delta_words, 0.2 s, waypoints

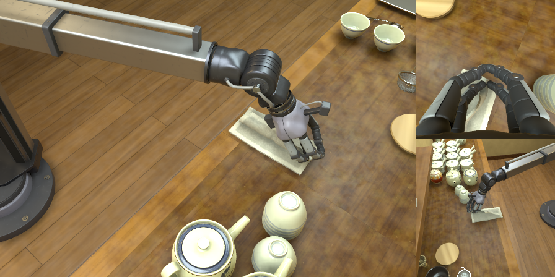R 244 735 534, 55 82 -15, -27 0 -96, 0, tips 18 -3 147, 18 6 148, -18 9 148, -18 -7 148. Camera 791, 1 79 61, 100 -1 0

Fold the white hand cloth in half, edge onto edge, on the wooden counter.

R away 1 tipaway 0t500528481i500458469m500458470r500543468
